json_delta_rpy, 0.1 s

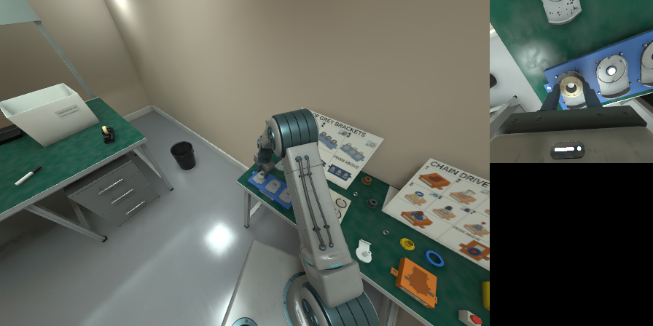R 526 300 49, 0 0 -100, -55 -84 0, 44. Base. Camera -5 180 768, 60 25 -76, 39 -92 0

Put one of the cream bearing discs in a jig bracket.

{"arm": {"position": {"x": 0.3, "y": 0.3, "z": -2.0}, "grip": 0.35}}
